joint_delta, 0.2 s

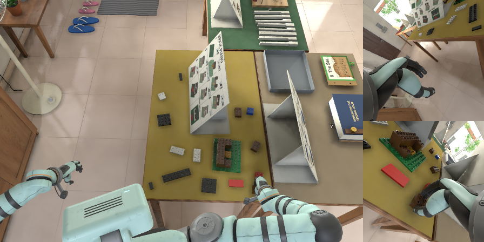R joints 75 127 -126 129 -3 -25 123, 270 -519 800, 0 0 -100, 93 -36 0, 27, tips 13 19 104, 17 58 105, 3 60 105. L joints 52 80 -41 132 86 -69 52, 447 201 917, 0 0 -100, -82 57 0, 39, tips 12 -13 104, 18 -65 105, 3 -65 105. Torso joints 196. Base. Camera -40 -119 2014, 50 -11 -86, -22 -98 0

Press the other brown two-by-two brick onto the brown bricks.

R490505516503513504488485t501511497i500492498m500497499 L500500500500500500500501t500500500i500499500m500499500
